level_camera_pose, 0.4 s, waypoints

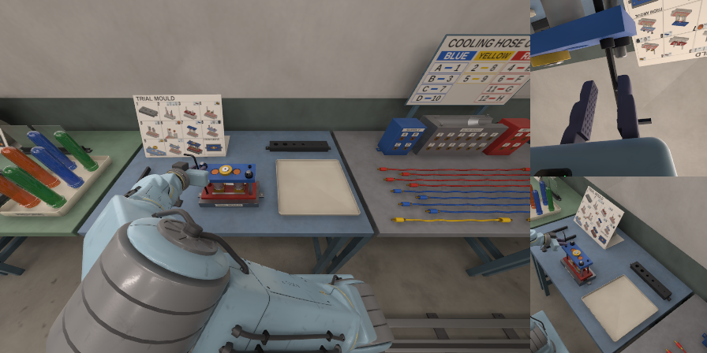R -239 420 428, 14 41 90, -99 0 16, 24. Base. Head 0 47. Camera 618, 0 73 68, 100 0 0
R440605357514541590401500516024 B500500500 E500500

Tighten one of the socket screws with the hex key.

R438605356515543589401506514024 E499500
